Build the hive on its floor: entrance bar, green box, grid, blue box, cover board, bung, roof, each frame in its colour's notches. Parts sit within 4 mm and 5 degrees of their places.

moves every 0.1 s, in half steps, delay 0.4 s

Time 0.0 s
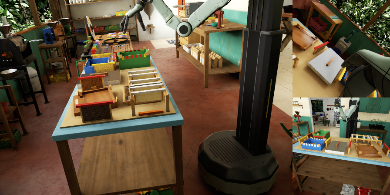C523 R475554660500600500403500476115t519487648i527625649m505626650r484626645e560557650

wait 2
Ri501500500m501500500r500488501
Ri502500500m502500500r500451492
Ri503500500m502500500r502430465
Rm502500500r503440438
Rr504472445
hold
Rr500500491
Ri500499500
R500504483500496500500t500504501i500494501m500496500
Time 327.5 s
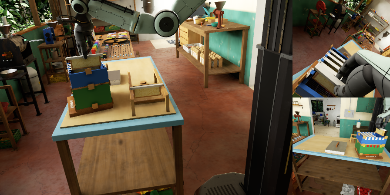C523 R420559528501600500465500594013t520540649i530572649m508571650r486552568e516528498

R499522503493500498500
hold
R502500499
hold
hold
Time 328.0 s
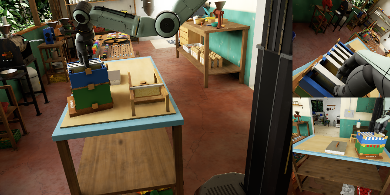C523 R420571529505600495462507592013t520540649i531572649m508571650r486552568e517529500

hold
R500504500499502498500
R502508499
R502512499501502497500
R502514499t500512496i499496499m500492496
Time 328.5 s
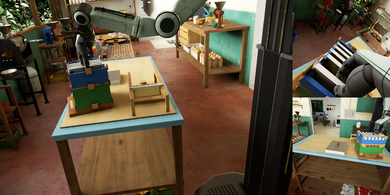C523 R420572529504600494461507592013t520540649i531572649m508571650r486552568e517529500

Rt500504499i500498500m500497499
R500502500t500499500i500501500m500501500
hold
Rt500499500
Rt500498500i500501500m500501500
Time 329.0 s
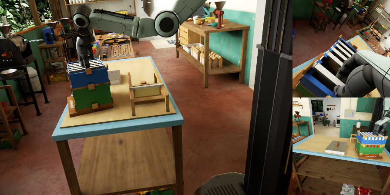C523 R420575529506600494463508593013t520540649i531572649m508571650r486552568e517528500

Rt500496500i500503500m500503500
Rt500495500
hold
Rt500494501i500499500
hold
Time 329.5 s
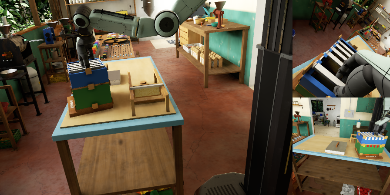C523 R420575529506600494463508593016t520539649i531574650m508573650r486552568e517528500

Rt500495501
Rt500495501
hold
Rt500495501
R501496497t500493501i500501500m500501500r500500501
R501476497t499491501i500503500m500504499r500498505
R506456498t499491501i500504500r500497508
R530450501501502502500t499495500r500497508
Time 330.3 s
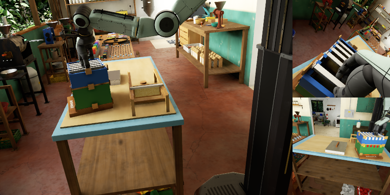C523 R420575529506600494463508593020t520536648i531575650m508576650r486552568e517528500

R560454507501506502500t500502499r500499506
R585470511503510501500t500504499r500500504
R599486514503512501500t500504500
R607498511502514499500
R609502511502514499500
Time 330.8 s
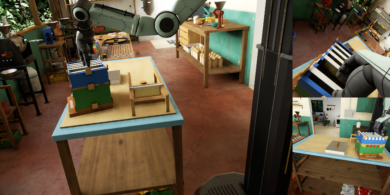C523 R423567529505600494463507593032t519528649i531579650m508580649r487549575e518530500

R602522509502512499500
R595548507502512499500
R588566506504512499500
R579574507504510499500
R576576504502508499500
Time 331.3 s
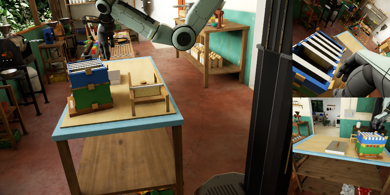C523 R449563531502600496474505596028t519532649i531579650m508580649r487549579e536545500

R576576504502508499500
R575576502502510499500
R571572501503510501500
R558556502503506501500
R543540501502504499500
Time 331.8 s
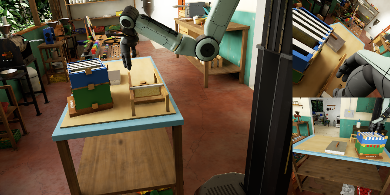C523 R472580533501600498483502598028t519532649i531579650m508580649r487549579e559557498

R523522500500504500500
R506510500500502500500
hold
hold
R500516500
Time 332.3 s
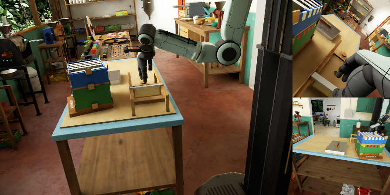C523 R489597534500600500490500599028t519532649i531579650m508580649r487549579e579562497

R501532497
R501536497
R500532500
R500520500
hold
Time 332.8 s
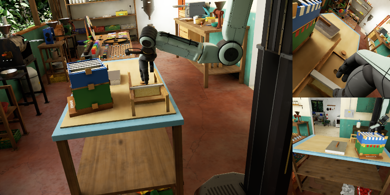C523 R490599534500600500490500600028t519532649i531579650m508580649r487549579e581562497

hold
Rt500502500i500499500m500499500
Rt500505500i500496500m500496500
Rt500505500
Rt500505500i500496500m500496500
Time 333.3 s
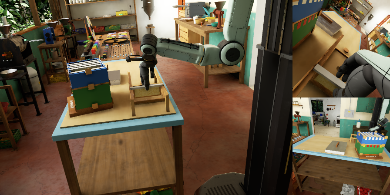C523 R490606533500600500490500600028t519532649i531579650m508580649r487549579e582563497

Rt500505500i500496500m500496500
Rt500505500i500496500m500496500
Rt500502500i500495500m500496500
Rt500503499i500499500m500499500
Rt501508498i499498499m500498499r500500498
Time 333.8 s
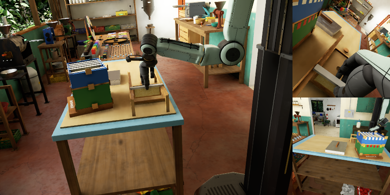C523 R490606533500600500490500600018t520538649i531575650m508575649r487549579e582563497

Rt501513496i499497498m500497498r500500496
Ri499495498m500496498
Rt501512497i499493499m499494498r500500497
Rt501511497i499493498r500500497
Rr500500497
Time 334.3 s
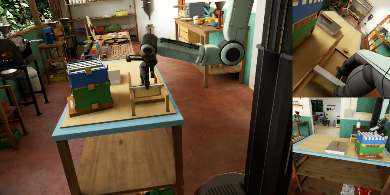C523 R490606533500600500490500600014t520540649i531573650m508574650r487549578e582563497

Rr500501497
R500498500t501514496i499493498m500494497r500501497
R500486500t501516495i499492498m500492497r500501497
R500474500r500501497
R500468500
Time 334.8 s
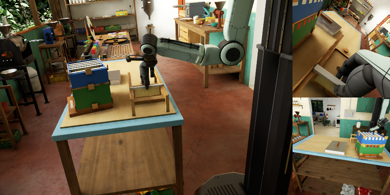C523 R490606533500600500490500600013t520541649i531573650m508573650r487549573e582563497

R500468500r500501498
R500468500
R500466500
R498464501
R496460501502498499500
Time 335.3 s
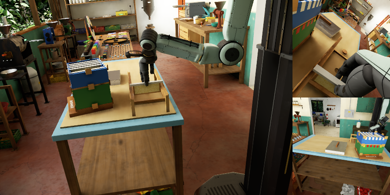C523 R490600533500600500490500600013t519541649i531573650m508573650r486551568e581563497

R485446501504498500500
R472430500509498501500
R455420500515496501500
R442416500517494500500
R436416500515494501500
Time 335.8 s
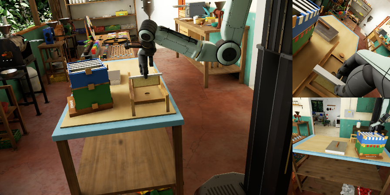C523 R489590534500600501490499599013t519541649i531573650m508573650r486551567e578562497

R436416500511494502500
R437414502510494503500
R435418503509494501500
R422438503507492502500
R409462502505490502500
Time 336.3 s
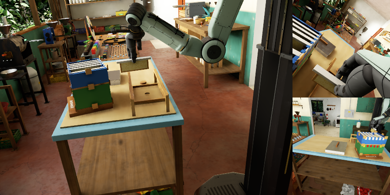C523 R475568534498599514485486598013t519541649i531573650m508573650r486551567e562558496

R401482503501490502500
R394496503496490501500
R393508506491490499500
R397516504489488498500
R403526504484490497500
